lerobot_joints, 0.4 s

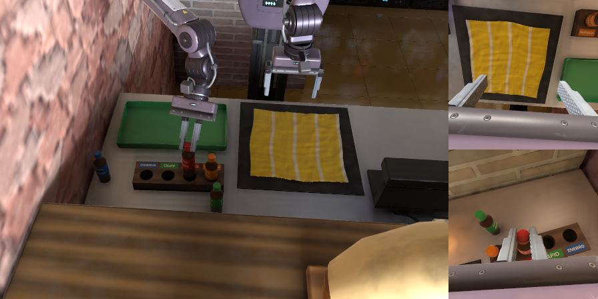R joints 113 49 -120 105 -54 -29 -29, 634 -250 159, 70 -12 -71, -17 -98 -1, 18. L joints 135 2 -123 81 -68 48 165, 512 5 258, 0 0 -100, 0 -100 0, 110. Torso joints 771. Base. Camera 1371 -138 991, -66 -2 -75, -5 100 3
{"right_j1.pos": 113.5, "right_j2.pos": 48.9, "right_j3.pos": -119.7, "right_j4.pos": 105.4, "right_j5.pos": -53.9, "right_j6.pos": -28.8, "right_j7.pos": -29.1, "right_grip.pos": 16, "left_j1.pos": 134.6, "left_j2.pos": 2.5, "left_j3.pos": -123.4, "left_j4.pos": 81.0, "left_j5.pos": -67.5, "left_j6.pos": 48.4, "left_j7.pos": 164.8, "left_grip.pos": 100, "t1.pos": 771.5, "forward.pos": 0.0, "left.pos": 0.0, "turn_left.pos": 0.0}

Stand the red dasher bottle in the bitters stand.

{"right_j1.pos": 113.3, "right_j2.pos": 48.6, "right_j3.pos": -119.7, "right_j4.pos": 105.6, "right_j5.pos": -54.4, "right_j6.pos": -29.3, "right_j7.pos": -28.5, "right_grip.pos": 0, "left_j1.pos": 134.7, "left_j2.pos": 2.5, "left_j3.pos": -123.3, "left_j4.pos": 81.2, "left_j5.pos": -67.6, "left_j6.pos": 48.4, "left_j7.pos": 164.9, "left_grip.pos": 100, "t1.pos": 771.5, "forward.pos": 0.1, "left.pos": 0.0, "turn_left.pos": 0.0}
